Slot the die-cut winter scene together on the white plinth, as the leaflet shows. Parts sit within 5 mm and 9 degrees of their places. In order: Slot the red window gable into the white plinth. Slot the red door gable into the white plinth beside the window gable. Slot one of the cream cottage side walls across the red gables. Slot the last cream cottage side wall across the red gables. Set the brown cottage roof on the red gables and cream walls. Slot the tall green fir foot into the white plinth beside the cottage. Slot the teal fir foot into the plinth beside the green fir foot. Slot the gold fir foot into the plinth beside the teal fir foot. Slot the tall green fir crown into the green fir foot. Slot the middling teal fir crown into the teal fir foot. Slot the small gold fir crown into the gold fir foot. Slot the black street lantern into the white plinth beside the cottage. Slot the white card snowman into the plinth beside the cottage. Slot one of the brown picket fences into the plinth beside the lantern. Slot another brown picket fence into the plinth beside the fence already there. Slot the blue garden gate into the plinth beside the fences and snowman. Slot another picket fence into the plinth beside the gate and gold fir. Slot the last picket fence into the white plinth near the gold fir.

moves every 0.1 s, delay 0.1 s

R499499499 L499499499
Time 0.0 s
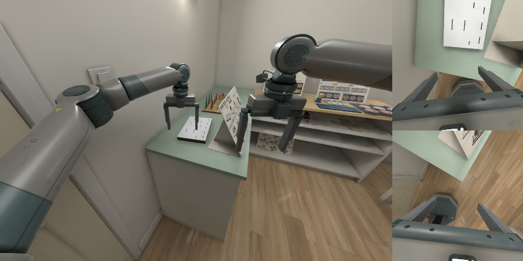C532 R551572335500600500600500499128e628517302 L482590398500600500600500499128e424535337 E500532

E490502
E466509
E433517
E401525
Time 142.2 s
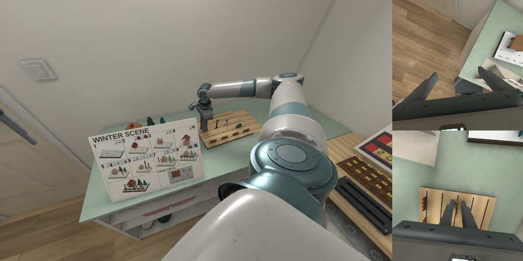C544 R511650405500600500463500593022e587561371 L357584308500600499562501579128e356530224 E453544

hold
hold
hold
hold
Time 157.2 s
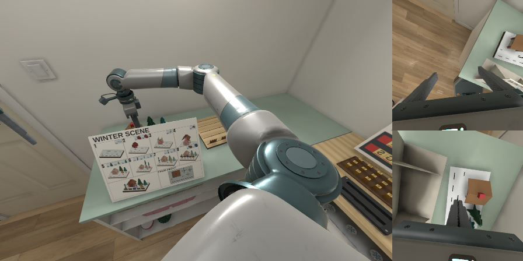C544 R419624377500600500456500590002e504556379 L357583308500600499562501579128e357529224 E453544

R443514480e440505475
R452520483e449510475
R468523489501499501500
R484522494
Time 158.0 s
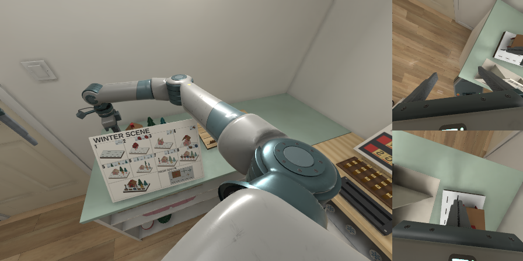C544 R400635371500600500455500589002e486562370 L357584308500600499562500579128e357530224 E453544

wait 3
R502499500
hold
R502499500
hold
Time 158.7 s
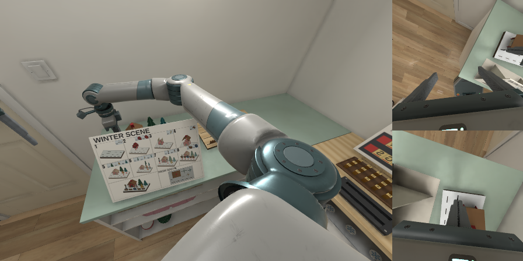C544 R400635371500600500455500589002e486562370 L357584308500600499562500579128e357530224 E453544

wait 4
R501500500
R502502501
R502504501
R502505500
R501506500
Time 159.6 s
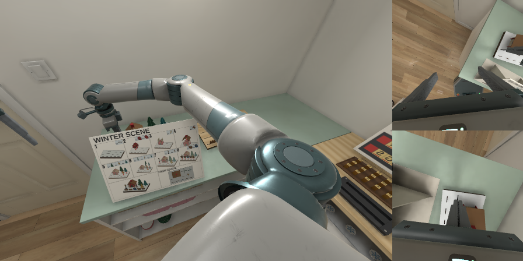C544 R401636371500600500455500589002e486563371 L357584308500600499562500579128e357530224 E453544

R501506499
R501507499
R501505499
hold
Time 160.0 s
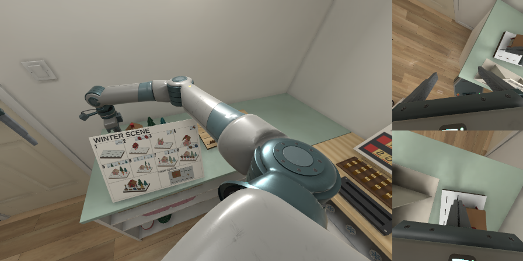C544 R401639371500600500455500589002e486564370 L357584308500600499562500579128e357530224 E453544

hold
hold
hold
R501499500500500500520
hold
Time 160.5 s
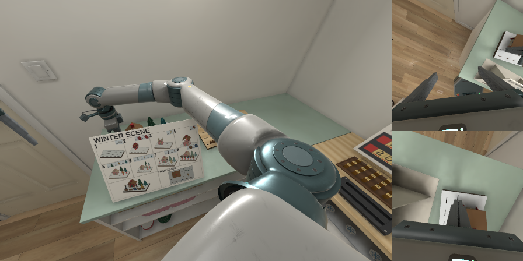C544 R401639371500600500455500589004e486564370 L357584308500600499562500579128e357530224 E453544

hold
R501498499
R501497499
R501494499
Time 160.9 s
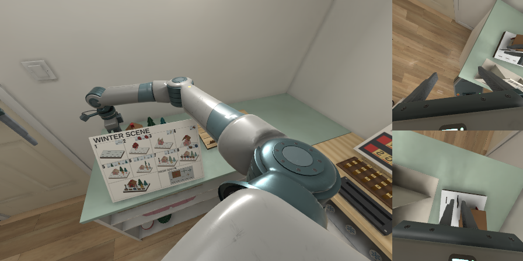C544 R401639371500600500455500589022e486564370 L357584308500600499562500579128e357530224 E453544

R501486499
R501477499
R503468500
R507466501
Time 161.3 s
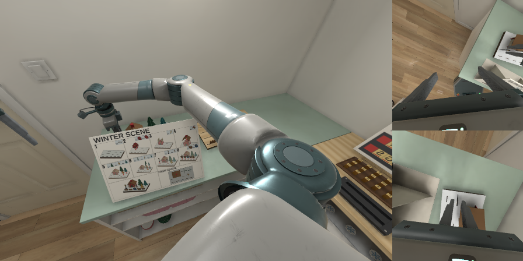C544 R401633371500600500455500589022e487561371 L357584308500600499562500579128e357530224 E453544

R520472505e516485509
R535482510e529489515
R551490516500501500500e547494521
R561495519e556497522
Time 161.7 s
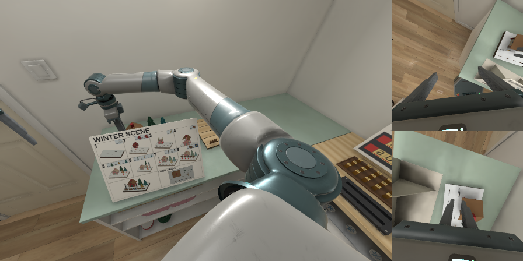C544 R410625375500600501455499590022e496556376 L357583308500600499562500579128e357529224 E453544

R566498521
R567499521499501499500
R567500521
R567501521500501499500
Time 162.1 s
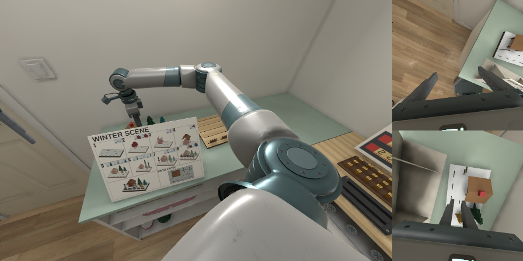C544 R431624382499600500456500590022e517555382 L357583308500600499562500579128e357529224 E453544

R567501521500501499500
R567502521e562499504
R567502521499501500500
R567503520499501500500
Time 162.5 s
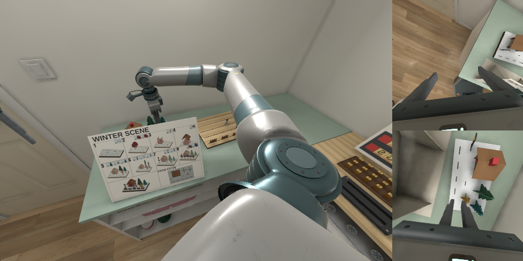C544 R454625389500600500457500590022e539556384 L357583308500600499562501579128e357529224 E453544

R567503520
R567502520500501499500
R567502521
R567502521500501499500
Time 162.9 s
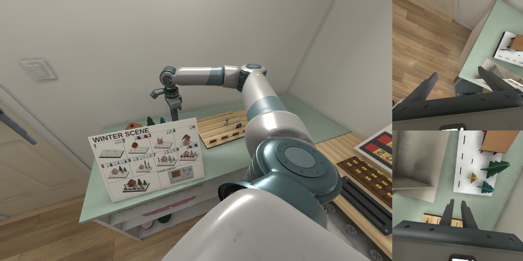C544 R476627396500600500458500591022e560557381 L357584308500600499562501579128e357529224 E453544

R566503520
R566503520500501500500
R566503520
R566503521500502500500
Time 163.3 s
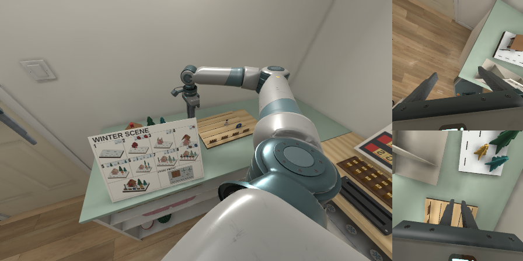C544 R498628403499600500459500591022e579557375 L357584308500600499562501579128e357529224 E453544

R567504520
R567504520
R566505520501501499500
R566506521501501499500
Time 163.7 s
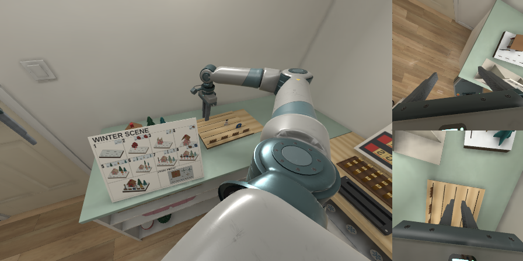C544 R519630410499600499460500592022e593556368 L357584308500600499562501579128e356529224 E453544

R566507521
R565508520
R561510519500501500500
R554512516
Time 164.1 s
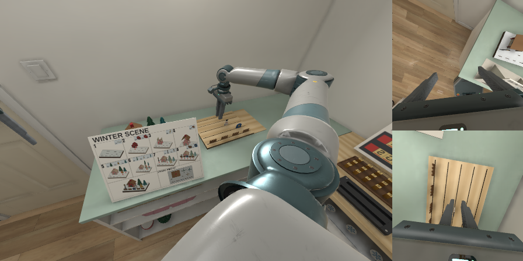C544 R541633418500600499461500592022e603555360 L356584308500600499562501579128e356529224 E453544

R539514512
R524515506
R511511503
hold
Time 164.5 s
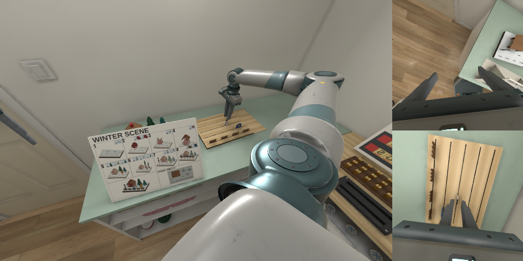C544 R551638421500600499462501592022e606555358 L356584308500600499562501579128e356529224 E453544

hold
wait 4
R499498498
R498498498
hold
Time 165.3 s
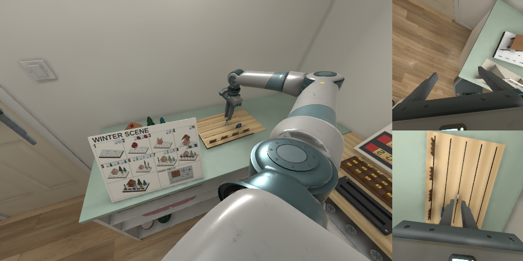C544 R551639421500600500462500592022e606555358 L356584308500600499562501579128e356529224 E453544

hold
hold
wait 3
R501505498
R501511498501501500500
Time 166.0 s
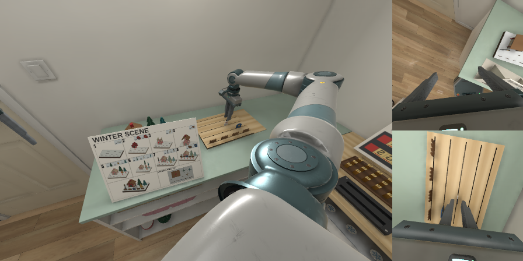C544 R551639421500600500462500592022e606555358 L356584308500600499562501579128e356529224 E453544

R502518498
R501520498
R501516498
R500510499500500500500
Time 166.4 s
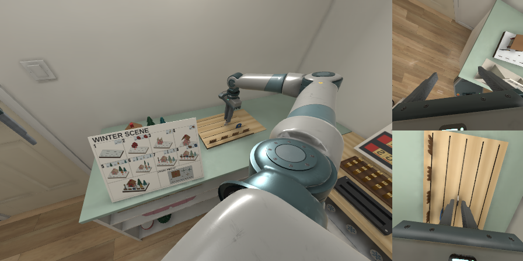C544 R551645421500600500463500593022e606555359 L356584308500600499562501579128e356529224 E453544

R500505499
hold
hold
R500498499500500500478
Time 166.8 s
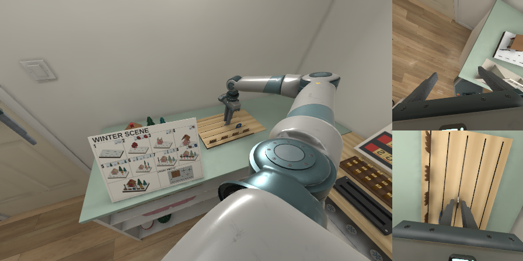C544 R551647421500600500462500593022e605556359 L356584308500600499562501579128e356529224 E453544

hold
hold
hold
hold
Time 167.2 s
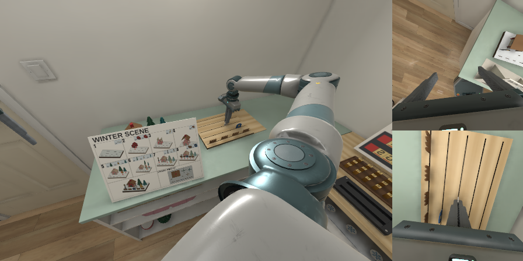C544 R551647421500600500462500593002e605556359 L356584308500600499562501579128e356529224 E453544

hold
R500496498
R500487498
R497476498
R485466494
R470461490500499500500
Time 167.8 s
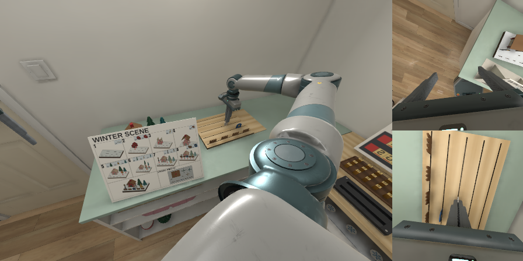C544 R551642421500600500463500593002e606555358 L356584308500600499562501579128e356529224 E453544

R454463485
R443469483500498500500
R438476481e469501523 Le501501503
R435481480
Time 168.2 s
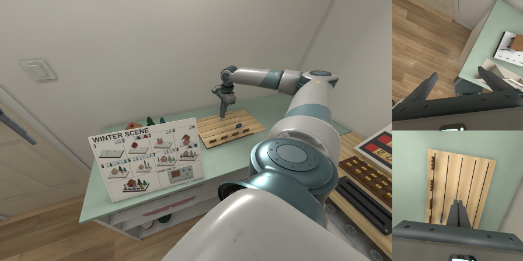C544 R536631417500600500461500592002e600555363 L356584308500600499562501579128e356529224 E453544

R433484479500499500500
R432486478
R432488479500499500500
R432488479500499500500
